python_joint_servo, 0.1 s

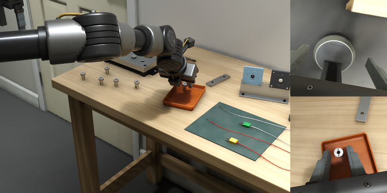R joints 93 37 -123 56 -24 13 104, 787 -389 38, 60 22 -77, 35 -94 0, 31. L joints 134 4 -120 108 -51 34 -166, 455 47 214, 0 0 -100, 0 -100 0, 110. Torso joints 653. Camera -102 -1106 669, 60 61 -51, 70 -71 -2
right.servo_j([1.620, 0.637, -2.139, 0.976, -0.414, 0.220, 1.820])
right.gripper.move(0.031)
left.servo_j([2.335, 0.070, -2.093, 1.888, -0.899, 0.591, -2.895])
left.gripper.move(0.110)
torso.move(0.653)

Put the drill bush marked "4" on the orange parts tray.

right.servo_j([1.626, 0.639, -2.138, 0.980, -0.419, 0.220, 1.821])
